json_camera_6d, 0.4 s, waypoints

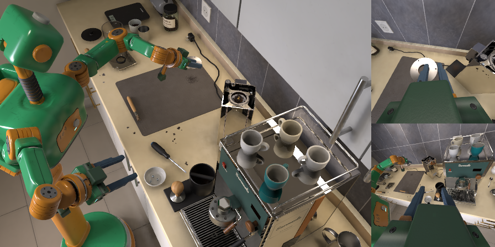R -147 109 909, 55 -19 81, 60 77 -23, 44. L 41 -233 1450, 57 0 82, 68 56 -47, 22. Camera 1262, 0 -63 -78
{"right": {"position": [-0.147, 0.109, 0.909], "rotation": [0.581, -0.612, -0.536, 0.600, 0.768, -0.226], "gripper": 0.044}, "left": {"position": [0.041, -0.233, 1.450], "rotation": [0.462, -0.825, -0.324, 0.678, 0.564, -0.470], "gripper": 0.022}}

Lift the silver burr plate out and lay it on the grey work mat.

{"right": {"position": [-0.147, 0.109, 0.909], "rotation": [0.580, -0.613, -0.537, 0.600, 0.767, -0.226], "gripper": 0.044}, "left": {"position": [-0.014, -0.268, 1.496], "rotation": [0.245, -0.944, -0.220, 0.919, 0.298, -0.257], "gripper": 0.000}}
